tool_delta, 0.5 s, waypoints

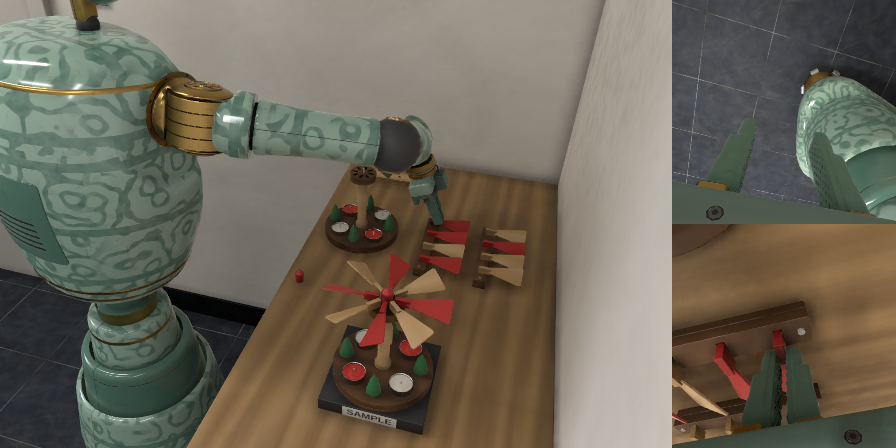R 232 786 1112, 36 93 -10, 29 -1 96, 6. L -697 832 1257, 0 100 0, 97 0 -25, 44. Base. Camera 1631, 0 59 81, 100 0 0

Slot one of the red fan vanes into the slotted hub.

R496501484500501498494 L500500500 B500500500
